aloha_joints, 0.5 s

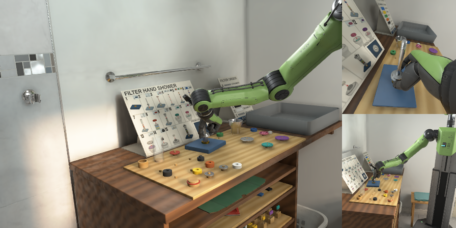R joints 15 41 67 -108 153, 361 -602 67, 12 -41 -90, -96 -27 -1, 21, tips 14 23 124, 16 73 125, 7 45 63, -10 42 56. Torso joints 771. Base. Camera 914 514 427, -33 -92 -21, -93 35 -6
[0.270, 0.708, 1.164, -1.884, 2.663, 0.22, 0.014, 0.023, 0.124, 0.016, 0.073, 0.125, 0.007, 0.045, 0.063, -0.010, 0.042, 0.056, 0.771, 0.000, 0.000, 0.000]

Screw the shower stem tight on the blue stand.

[0.366, 0.694, 1.032, -1.919, 2.718, 0.06, 0.018, 0.050, 0.115, 0.019, 0.044, 0.116, 0.007, 0.045, 0.063, -0.010, 0.042, 0.056, 0.771, 0.000, 0.000, 0.000]
